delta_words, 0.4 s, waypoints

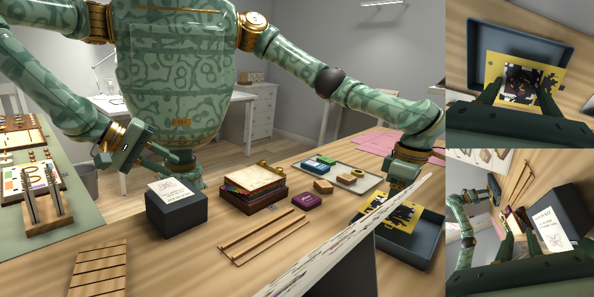R -115 253 533, 82 55 19, -54 84 -11, 26. L 428 335 524, -1 100 1, -72 0 -70, 71. Base. Camera 1212, 1 36 93, 100 -3 0

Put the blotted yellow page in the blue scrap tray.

R right 0 L right 3 down 10 away 1 cw 1 close 10 B500500500
